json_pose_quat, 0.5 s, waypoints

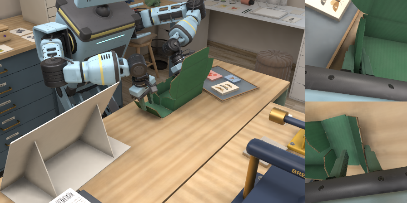R 547 -117 51, -2 26 -97, 8 -96 -26, 35. L 541 190 28, 66 6 -75, 5 -100 -4, 9. Base. Camera 1446 -962 808, -61 60 -52, 70 72 0
{"right": {"position": [0.547, -0.117, 0.051], "rotation": [0.132, -0.990, -0.041, 0.003], "gripper": 0.035}, "left": {"position": [0.541, 0.190, 0.028], "rotation": [0.028, -0.935, -0.018, -0.352], "gripper": 0.009}, "base": [0.000, 0.000, 0.000]}

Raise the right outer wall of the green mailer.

{"right": {"position": [0.550, -0.118, 0.048], "gripper": 0.000}, "left": {"position": [0.542, 0.190, 0.016], "rotation": [0.038, -0.934, -0.013, -0.356], "gripper": 0.007}, "base": [0.000, 0.000, 0.001]}
